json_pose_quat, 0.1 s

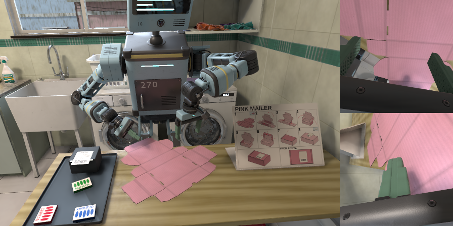R 292 -120 856, 50 76 -42, 27 -60 -76, 0. L 445 122 956, -12 -5 -99, 45 -89 0, 100. Base. Camera 1301 -11 1440, -91 6 -40, 7 100 -2
{"right": {"position": [0.292, -0.120, 0.856], "rotation": [0.448, -0.844, -0.001, -0.296], "gripper": 0.000}, "left": {"position": [0.445, 0.122, 0.956], "rotation": [0.013, 0.971, 0.231, -0.064], "gripper": 0.100}, "base": [0.000, 0.000, 0.000]}

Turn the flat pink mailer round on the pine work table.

{"right": {"rotation": [0.448, -0.844, -0.001, -0.295]}, "left": {"position": [0.462, 0.095, 0.903], "rotation": [0.024, 0.960, 0.264, -0.087]}}
